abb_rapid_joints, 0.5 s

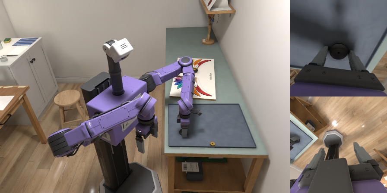R joints 152 51 64 112 -3 -125 100, 377 -197 1151, 0 0 -100, 0 -100 0, 94. L joints 115 63 60 135 65 92 72, 363 198 873, 0 0 -100, 50 -87 0, 67. Torso joints 689. Base. Camera 785 -734 1893, -49 64 -59, 82 56 -6
T_ROB_R: MoveAbsJ [152.2,50.9,64.5,111.6,-2.9,-125.2,99.8], vmax, fine, tool0;
T_ROB_R: g_MoveTo 94.0;
T_ROB_L: MoveAbsJ [114.7,62.6,60.3,134.8,65.3,91.9,71.5], vmax, fine, tool0;
T_ROB_L: g_MoveTo 67.4;
Set_torso [689.0];
Set_base [0.0,0.0,0.0];

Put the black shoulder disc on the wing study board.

T_ROB_L: MoveAbsJ [113.9,62.4,59.8,134.7,64.6,91.0,72.1], vmax, fine, tool0;
T_ROB_L: g_MoveTo 27.4;
